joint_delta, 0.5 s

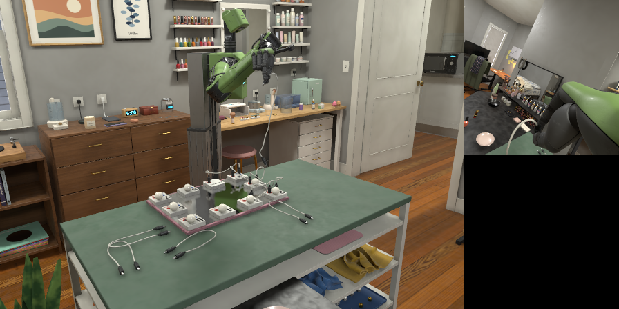R joints 41 73 89 -102 62, 403 -721 1297, 13 -53 -84, -14 -85 51, 0, tips 14 35 124, 16 57 126, 7 44 66, -10 42 59. Torso joints 738. Base. Camera 673 -1953 1415, -29 91 -29, 95 30 -2

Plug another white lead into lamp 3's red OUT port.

R530482497490505499t501508498i501493498m500500500r500500500 B500500500
